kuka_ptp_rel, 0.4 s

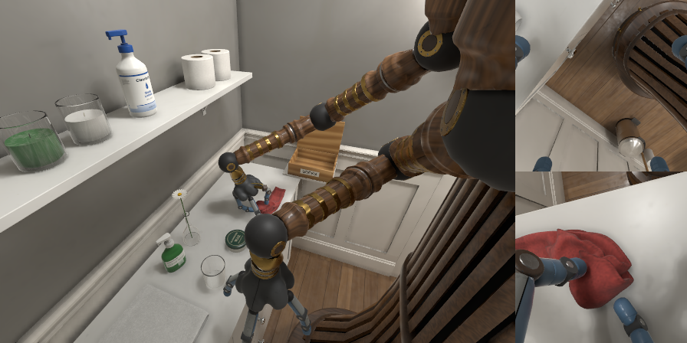R joints 41 49 -101 77 54 -98 8, 563 -250 15, -34 -26 -91, 72 55 -43, 52, tips 0 -36 179, 146 0 157, 0 36 178, -146 0 157. L joints -92 59 134 139 -38 -90 29, 329 217 144, 0 0 -100, 0 -100 0, 195, tips 0 110 179, 110 0 179, 0 -110 179, -110 0 179. Torso joints 603. Base. Camera 212 499 789, 35 -74 -58, -91 -42 -1

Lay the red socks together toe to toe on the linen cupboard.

R: PTP_REL {A1 0.42, A2 -0.16, A3 -0.28, A4 0.22, A5 -0.21, A6 0.08, A7 -0.02}
R: GRIP(44.9)
R: SET_thumb({thumb_x 0.0, thumb_y 3.4, thumb_z -0.2})
R: SET_middle({middle_x 0.0, middle_y -4.1, middle_z 0.0})
